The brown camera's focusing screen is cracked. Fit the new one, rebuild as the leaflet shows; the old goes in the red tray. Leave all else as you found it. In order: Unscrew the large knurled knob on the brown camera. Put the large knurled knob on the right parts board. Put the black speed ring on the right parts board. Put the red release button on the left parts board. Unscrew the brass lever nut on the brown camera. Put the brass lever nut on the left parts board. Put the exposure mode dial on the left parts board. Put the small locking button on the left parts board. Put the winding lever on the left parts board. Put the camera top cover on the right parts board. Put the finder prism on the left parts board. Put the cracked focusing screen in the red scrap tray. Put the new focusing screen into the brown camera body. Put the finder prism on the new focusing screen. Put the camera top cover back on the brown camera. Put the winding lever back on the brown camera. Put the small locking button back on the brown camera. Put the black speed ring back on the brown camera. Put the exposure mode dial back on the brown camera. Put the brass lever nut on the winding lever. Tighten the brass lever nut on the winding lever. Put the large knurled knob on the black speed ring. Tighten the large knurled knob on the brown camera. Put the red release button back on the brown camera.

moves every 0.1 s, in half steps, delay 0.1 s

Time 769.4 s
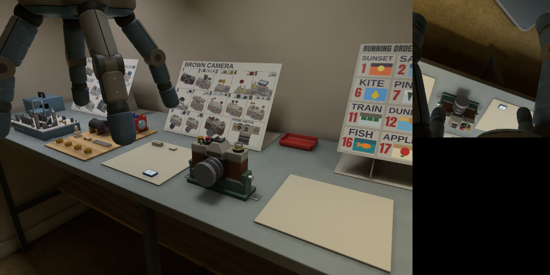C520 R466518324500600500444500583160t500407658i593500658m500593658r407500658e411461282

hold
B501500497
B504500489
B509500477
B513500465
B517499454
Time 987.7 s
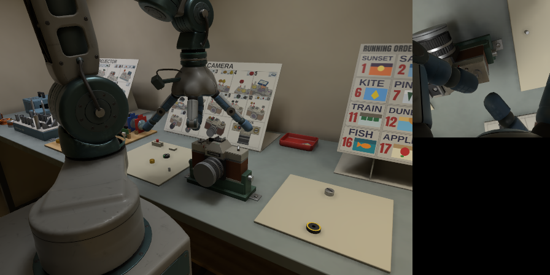C520 R491554403501600500509500600016t500482628i623500639m500518628r377500639e438461361

R449520530500466500500t500505496i497500502m500492494r502500502
R445542533500462500500t500500501i501500499m500500501r499500499
R443558535500458500500t500503499i498500502m500496498r504500504
R448566531501458502500t500498504i503500498m500505505r498500498
R456570525501464502500t500498503m500504504e513500536
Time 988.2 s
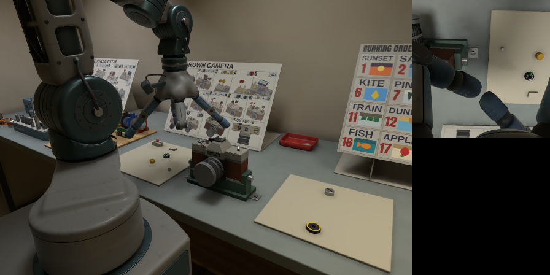C520 R478559411500600499475501597005t500487625i622500640m500511623r378500640e438461361

R468570518501476502500e510502545
R481568512m500502502e512506547
R491556507502498499500e510508538
R497540502e506508523
R499520498
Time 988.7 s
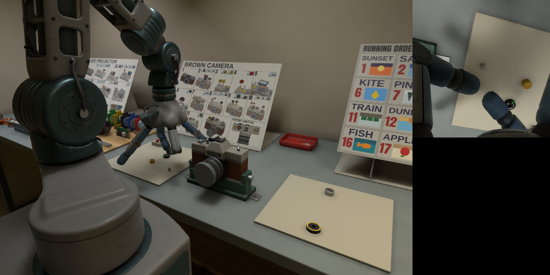C520 R471576416500600499458500591011t500485628i624500638m500515627r376500638e442462372

R500508497
hold
R500500500
hold
R500500500
R500508500
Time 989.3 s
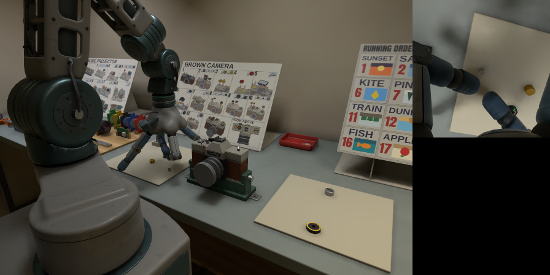C520 R471579415500600500458500591011t500485628i624500638m500515627r376500638e442463373

R500518500
R500528500
R500534500
R500528500
R500518500e501510512
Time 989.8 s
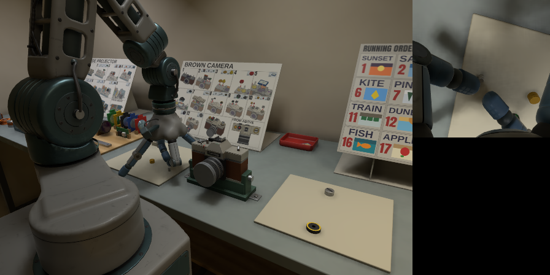C520 R471584415500600500458500591011t500485628i624500638m500515627r376500638e445464377

R500510500
R500506500
R503504500
hold
hold
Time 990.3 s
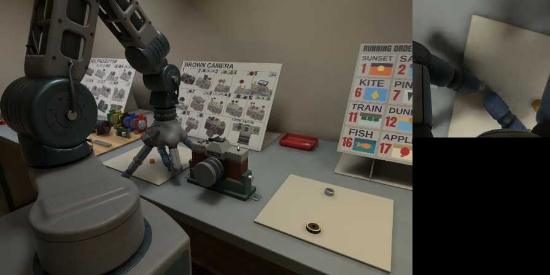C520 R471588416500600500458500591011t500485628i624500638m500515627r376500638e446465379

Rt500505500m500495500
hold
Rt500505500m500495500
Rt500505500m500495500
Rt500505500m500495500
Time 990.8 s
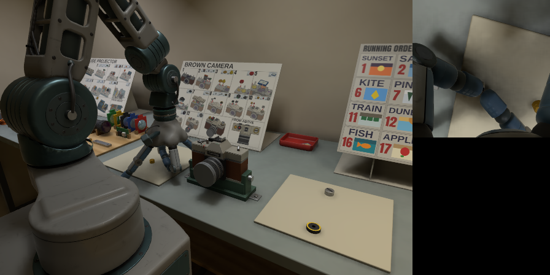C520 R471588415500600500458500591003t500489628i624500638m500511627r376500638e446465379

Rt500501499m500499499
Rt500501498i498500502m500497497r502500502
Rt500501497i495500505m500497496r505500505
Rt500502498i493500506m500496497r507500506
Ri494500505r506500505
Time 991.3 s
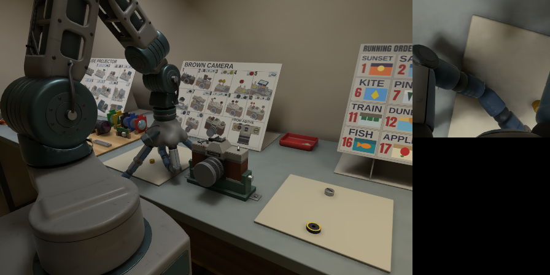C520 R471588415500600500458500591000t500491628i622500640m500509628r378500640e445465379

R500492500t500503498i495500504r505500504
R500478500i494500505r507500505
R502454499i493500505r507500505
R506426495r507500505
R515412490500498500500r507500505
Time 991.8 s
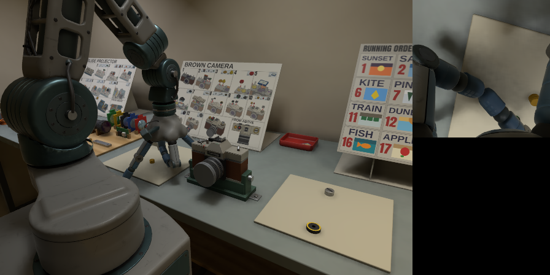C520 R471583415500600500458500591000t500491628i614500647m500509628r387500647e443464376

R523410484500496500500i496500502m500496496
R533416477498494501500i495500503r503500502
R542422469498490501500i495500503r500500499
R553430464498488501500i494500503r499500499
R562438456498486501500r501500500
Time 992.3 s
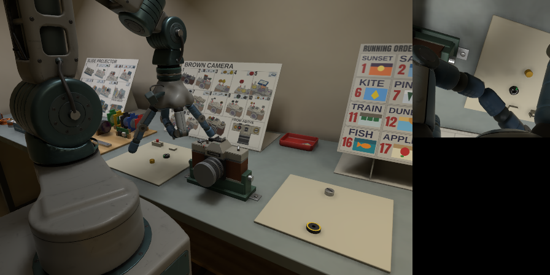C520 R477560410500600501454500589000t500491628i607500651m500509628r393500652e435461363

R565454454498488501500r504500502
R561474457498490501500
R548502467499490498500
R531532478499492498500
R516544488
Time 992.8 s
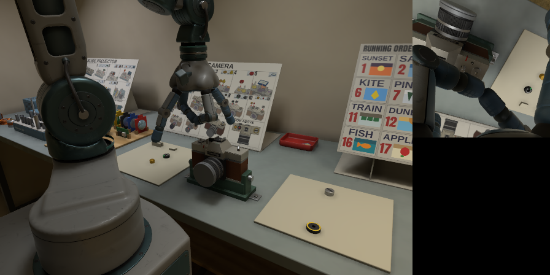C520 R492551400500600501444499583000t500491628i602500653m500509628r396500653e436461362

R506538495500498500500
R502522499
hold
R500502500499500498500
hold
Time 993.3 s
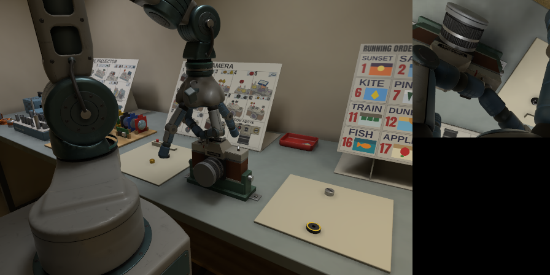C520 R494559398500600500442499582000t500491628i602500653m500509628r397500653e440461364

hold
hold
R500502500
R500506500
R500508500
R500506500
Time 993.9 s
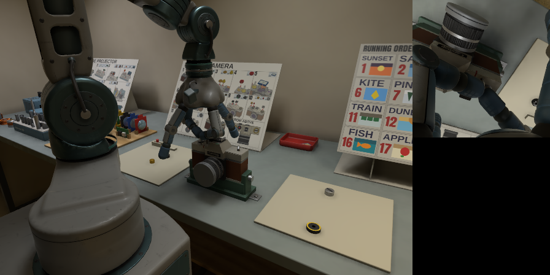C520 R494559398500600500442500582000t500491628i602500653m500509628r397500653e440461364

R500504500
hold
R500504500
R500504500
hold
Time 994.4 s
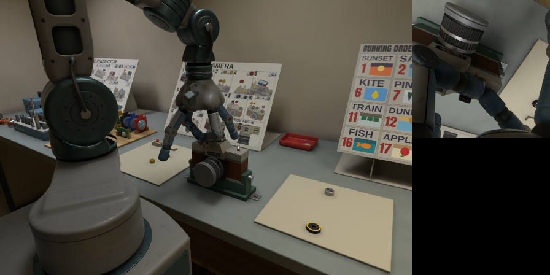C520 R494561398500600500442500582000t500491628i602500653m500509628r397500653e441461365

hold
R500502500i501500500m500495495
R500506500t500505496m500492492
R500506500t500506495i499500501m500490491r502500501
R500506500i497500502m500490491r504500502
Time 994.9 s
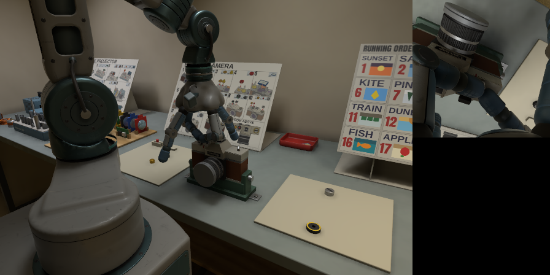C520 R494561398500600500442500582000t500491628i603500653m500509628r397500653e441461365

Ri496500502r504500502
Rr504500502
R500502500
R500500500i498500501r502500501
R500498500
hold
R500498500
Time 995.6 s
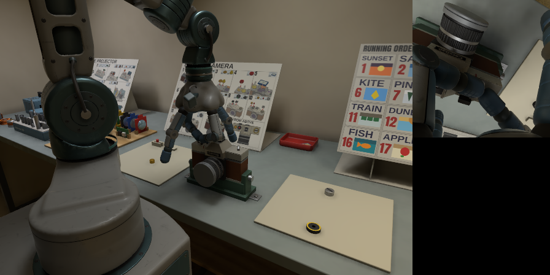C520 R494561398500600500442500582000t500491628i598500656m500509628r402500655e441461365

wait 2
Rt500503497m500495495
Rt500500499m500500499
Rt500498500m500502500
Rt500495500m500505500
Rt500493500i508500496m500507500r493500496
Ri515500491m500505500r485500492
Ri515500491r485500491
Ri514500490r486500490
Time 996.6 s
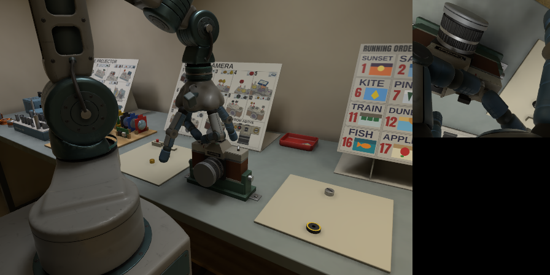C520 R494561398500600500442500582011t500485628i604500653m500515628r396500653e441461365

R500490500i513500490r489500491
R500474500t500501500i511500492r490500492
R500454500r493500494
R500436500r496500497
R502436499i501500499r498500498
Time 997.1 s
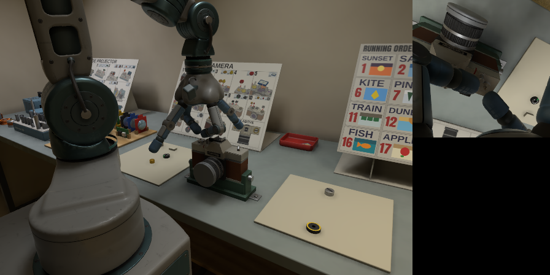C520 R494556398500600500442500582012t500485628i623500639m500516628r378500640e438461363

R502452499i501500499
R500474500
hold
R500498500r499500500
hold
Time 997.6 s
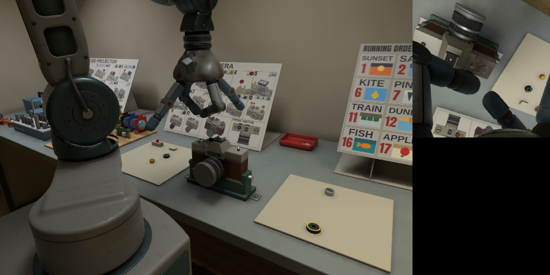C520 R494545398500600500442500582011t500485628i624500638m500516628r377500638e435461361

hold
Rt500497504m500502504
Rt500483520m500517520
Rt500457531m500546532
Rt500433525m500565526
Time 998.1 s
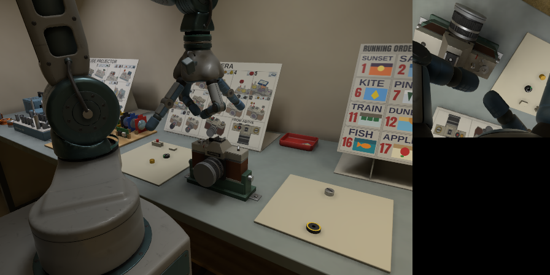C520 R494545398500600500442500582014t500483630i624500638m500517630r376500638e435461361

Rt500440509m500561511
hold
Rt500486497m500520497
hold
hold
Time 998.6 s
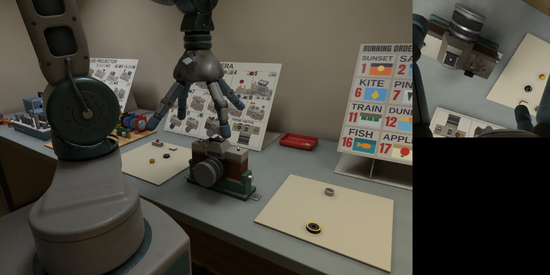C520 R494545398500600500442500582160t500408658i624500638m500590658r376500638e435461361

R506498495t500512500m500489500
R514496489500502500500t500512500
R530496476500508500500t500511499
R543496464500516500500t500510499m500491499
R554498452500526500500t500511500m500490499
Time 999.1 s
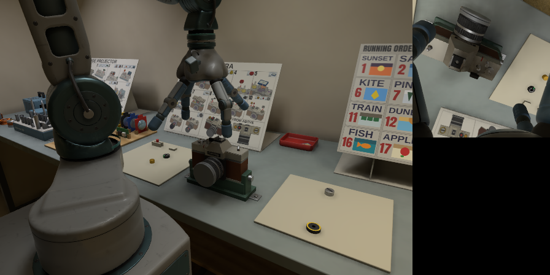C520 R497545396500600500444500583144t500419658i624500638m500582658r376500638e436461362

R564498445500538500500t500512500m500490499
R570500440500548500500t500512500m500489500
R573500437498552501500t500512500m500488500
R575500436500554500500t500512500m500488500
R575500436500554500500t500512500m500488500
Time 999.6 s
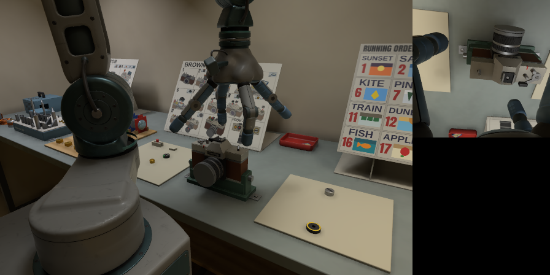C520 R512544383500600500472500596115t500435657i624500638m500569657r376500638e446461366

R571502439499550498500t500512500m500488500
R567504442499548498500t500512500m500488500
R560508447499544498500t500512500m500488500
R556512451500542500500t500512500m500488500
R548522457500538500500t500512500m500488500
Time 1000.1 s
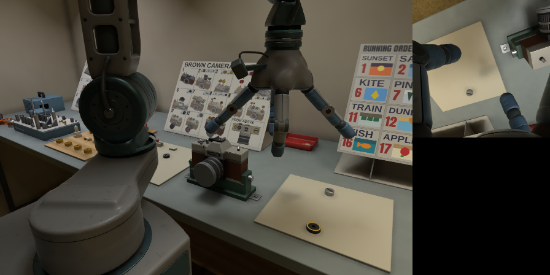C520 R531545366500600500522500598076t500455658i624500638m500550658r376500638e462461368

R544528463499536498500t500512500m500488500
R538536467499532498500t500512500m500488500
R533542471499528498500t500512500m500487500e545510493
R527550476499522498500t500512500m500487500e542512492
R521556481500514500500t500506500m500487500e541512493
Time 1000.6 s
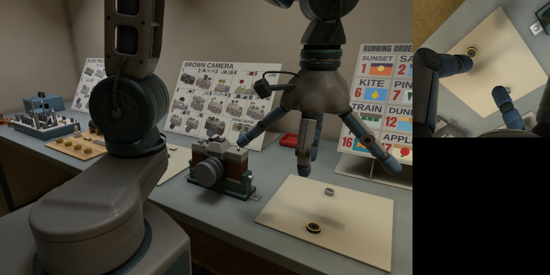C520 R543553356499600500551500586039t500474658i624500638m500533658r376500638e476462366

R517560486e538512493
R513560490500502497500t500510495i499500501m500486493r502500501e533514490
R506552495t500502500i500500499m500496500r501500500
R500542497t500510495i499500501m500485492r502500502
R500530500t500516490i495500504m500474484r504500504
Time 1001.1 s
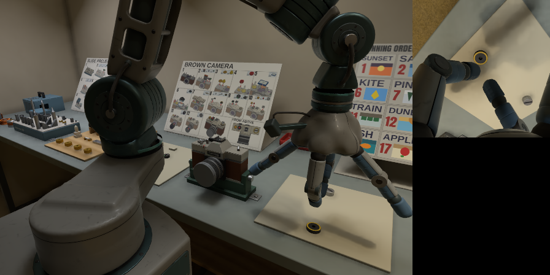C520 R547568352500600500557500582010t500486655i624500639m500515655r377500639e486465363

R500518500t500502499i500500501m500497499r499500500
R500508500500500500500t500505498i495500504m500493496r504500503
R500502500t500492505i502500498m500510506r498500498
Rt500492504i503500498m500510506r497500497
hold
